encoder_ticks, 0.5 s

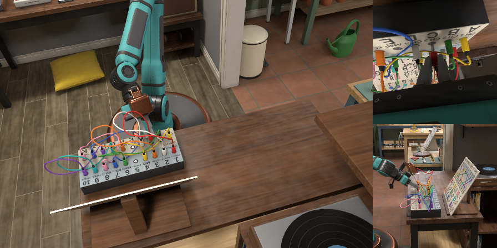R joints 6 -35 143 54 37 -71, 444 66 891, 70 41 -59, -51 86 0, 13. Camera 1148 280 1726, -67 -7 -74, -5 100 -6
2120,1647,3681,2657,2468,1240,13

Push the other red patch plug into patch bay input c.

2118,1657,3707,2695,2447,1193,0
